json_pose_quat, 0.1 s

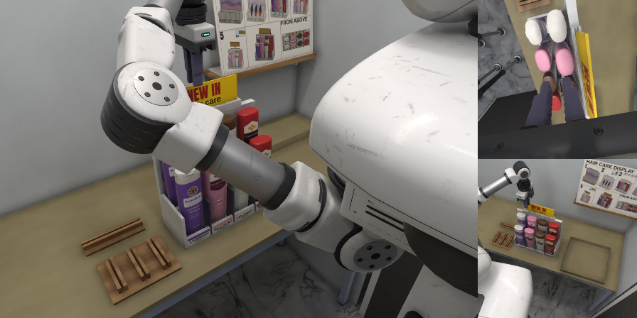R 688 -52 423, 1 0 -100, 99 -17 1, 15. Base. Camera 118 397 701, 57 -59 -57, -72 -70 0
{"arm": {"position": [0.688, -0.052, 0.423], "rotation": [0.002, 0.765, 0.644, 0.002], "gripper": 0.015}, "base": [0.000, 0.000, 0.000]}

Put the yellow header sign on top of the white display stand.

{"arm": {"position": [0.636, -0.044, 0.423], "rotation": [0.001, 0.765, 0.644, 0.000], "gripper": 0.040}}
